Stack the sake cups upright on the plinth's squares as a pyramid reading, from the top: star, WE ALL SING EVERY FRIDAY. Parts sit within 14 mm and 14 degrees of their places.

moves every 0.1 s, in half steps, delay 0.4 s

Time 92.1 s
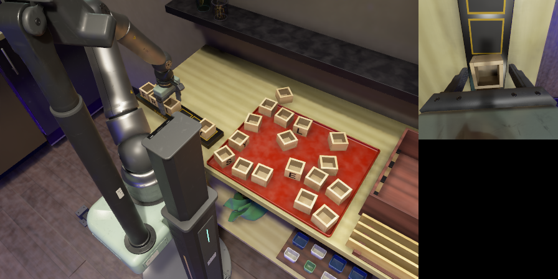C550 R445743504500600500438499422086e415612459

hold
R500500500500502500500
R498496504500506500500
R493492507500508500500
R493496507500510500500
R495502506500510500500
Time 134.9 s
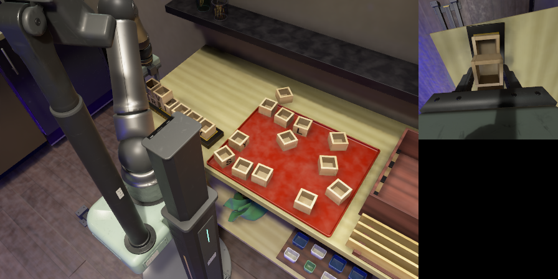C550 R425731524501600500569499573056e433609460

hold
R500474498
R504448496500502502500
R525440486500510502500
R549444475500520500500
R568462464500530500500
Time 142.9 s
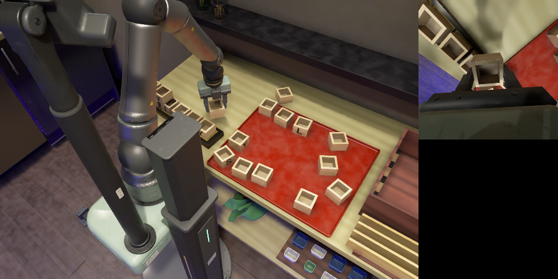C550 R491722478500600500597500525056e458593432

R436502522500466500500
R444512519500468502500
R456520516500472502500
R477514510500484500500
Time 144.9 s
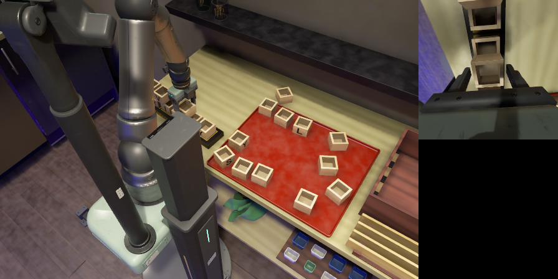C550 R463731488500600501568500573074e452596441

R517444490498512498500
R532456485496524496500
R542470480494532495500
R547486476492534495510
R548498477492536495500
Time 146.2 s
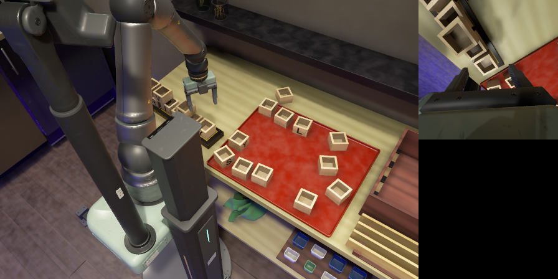C550 R483719478503599489596500529084e452592433

R545510474490536499500
R545512476490536501500
R542512478492536501500
R544512478492538501500
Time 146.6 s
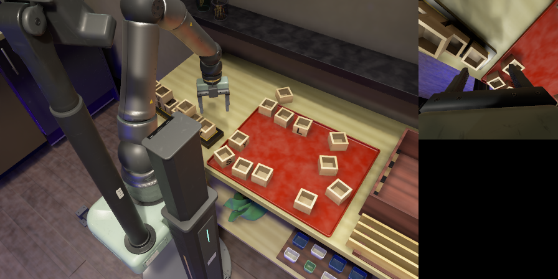C550 R493721473500598482600500501084e457594437

R542514478492536503500
R542516478492536503500
R540518478494536503500
R536524481494536503500
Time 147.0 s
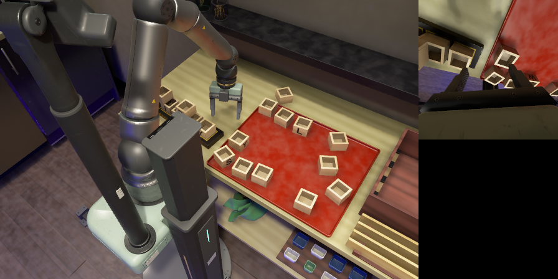C550 R503724467493597476596500473084e463598441

R528526485493532505500
R515518493496518504500
R504506498500506500500
hold
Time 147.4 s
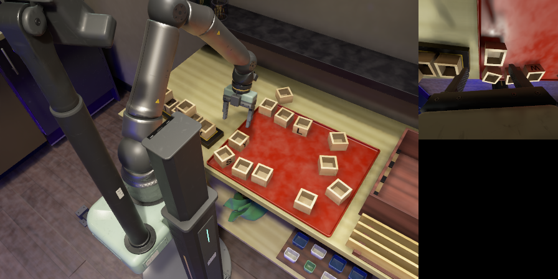C550 R512727462484595474585500447084e471604446

hold
R493534491500498500500
R486566483
R486566483500498500500
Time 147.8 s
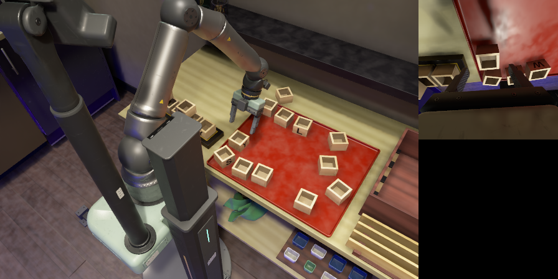C550 R516731461477594474575500434084e476608449

R489548487
R493530491
R496516496
hold
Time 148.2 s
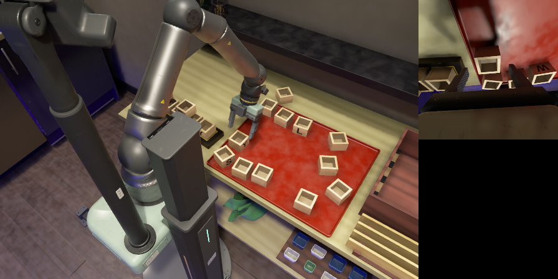C550 R515738458478594474576500435084e478611451

R498502500
R500500500500500500460
R500500500500500500460
R500500500500500500460
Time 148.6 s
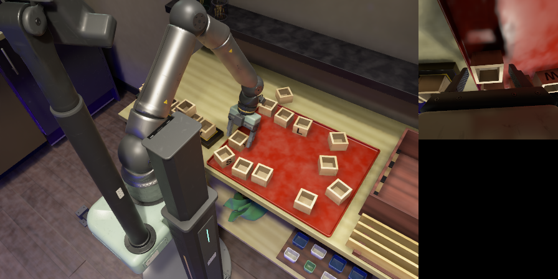C550 R513746456478594474576500435084e480614453

R500500500500500500490
R500500500500500500490
R500500500500500500490
R500498500500502500500
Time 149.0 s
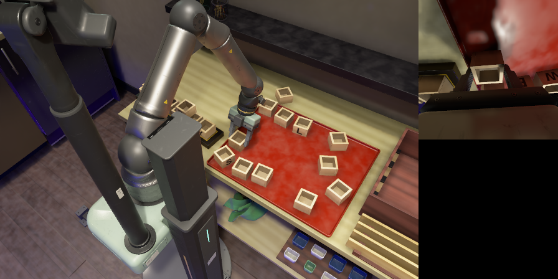C550 R513746456478594474576500435056e481615454

R500480500500508500500
R498462500500516500500
R496456502500526500500
R496456504500534500500
R489458507500536500500
R483462508500536500500
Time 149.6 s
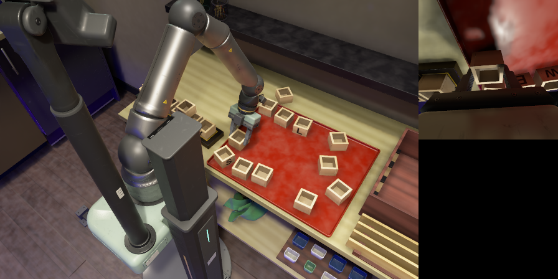C550 R513743456477594475573500432056e480613453

R477466514500536500500
R472468515500536502500
R468472515500536500500
R466474517500536500500
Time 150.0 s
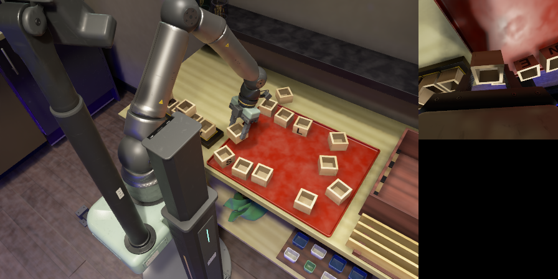C550 R511734457472594482554500416056e476608448

R464476517500536500500
R466478519500536502500
R464480519500536502500
R464482519500536500500
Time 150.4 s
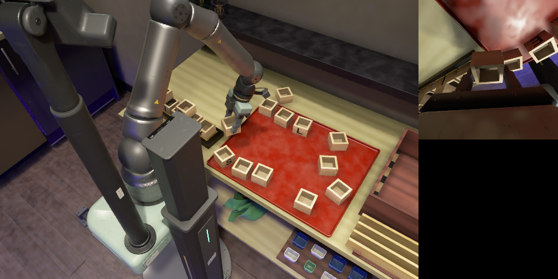C550 R504727461468594490528500404056e471602444

R464482519502536500500
R464482519502536500500
R464484519500536500500
R464484521500536500500
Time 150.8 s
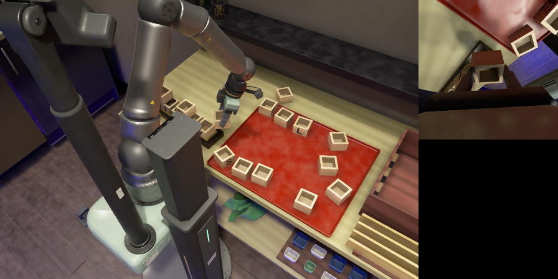C550 R496722465466594499500499400056e465598439

R464486521500536500500
R464488519500534500500
R462490520500534500500
R462494520500536500500
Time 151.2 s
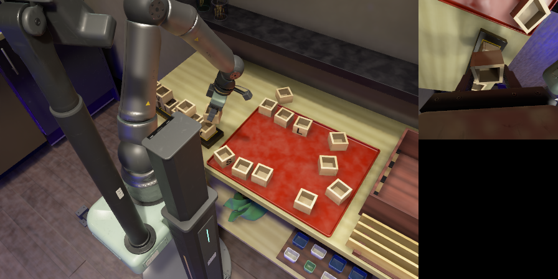C550 R488718469467594510472500404056e459594434

R466502519500536500500
R472510517500532500500
R485510511500520500500
R496502504
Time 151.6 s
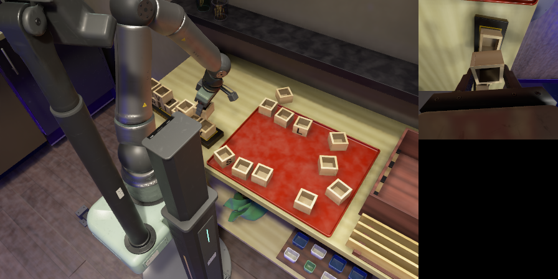C550 R480716474471594518447500415056e453590428

hold
hold
R500530500
R500558500
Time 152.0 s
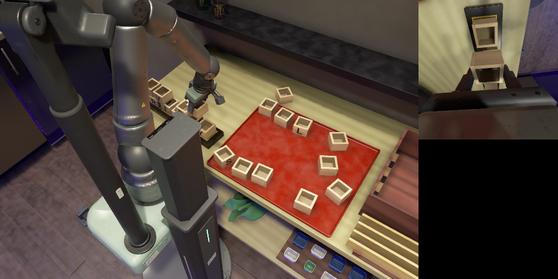C550 R475717477476594523431500427056e450589426

R500558502
R500542500
R500528500
R500518500
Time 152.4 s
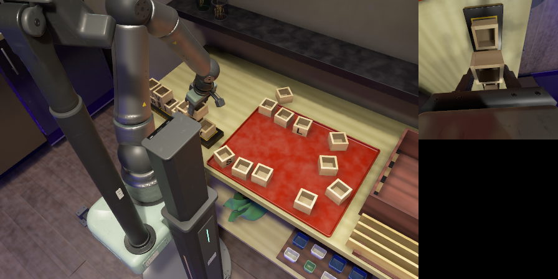C550 R475722477475594523432500427056e451590429

R500510500
R500504500500500500518
R500504500500500500500
hold
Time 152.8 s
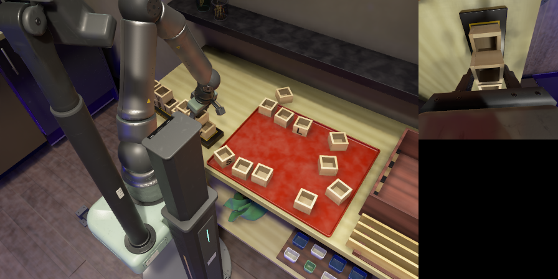C550 R475730477475594523432500427056e455595438

hold
hold
hold
R507478495
